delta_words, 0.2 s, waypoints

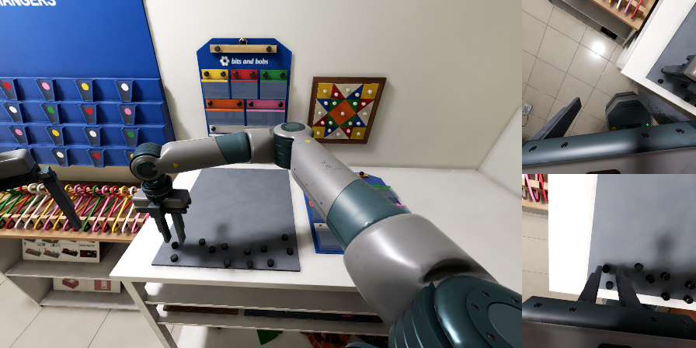R -254 497 416, 0 100 0, 100 0 -4, 32. L -445 327 273, 0 100 0, 82 0 57, 128. Base. Head -35 33. Camera 1345, 0 55 84, 100 0 0

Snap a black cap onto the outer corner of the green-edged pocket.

R left 6 down 20 tipaway 0 L right 1 away 1 tipaway 0 B501500500 E501500
